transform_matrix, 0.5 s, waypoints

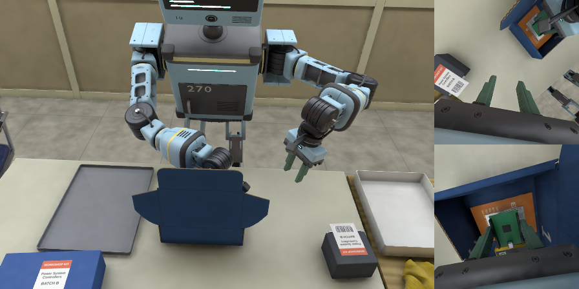R 564 43 68, 0 1 -100, 100 1 0, 51. L 558 261 247, -1 -17 -99, -82 -56 10, 40. Base. Camera 1314 71 934, -78 -3 -62, -5 100 1
right matrix: -0.006 1.000 -0.004 0.564 1.000 0.006 0.007 0.043 0.007 -0.003 -1.000 0.068; gripper: 0.051
left matrix: 0.571 -0.821 -0.007 0.558 -0.810 -0.562 -0.171 0.261 0.136 0.103 -0.985 0.247; gripper: 0.040
base: 0.000 0.000 0.000

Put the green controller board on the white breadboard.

right matrix: -0.007 1.000 0.002 0.564 1.000 0.007 0.007 0.043 0.007 0.002 -1.000 0.032; gripper: 0.042
left matrix: 0.571 -0.821 -0.007 0.558 -0.810 -0.561 -0.171 0.261 0.137 0.103 -0.985 0.247
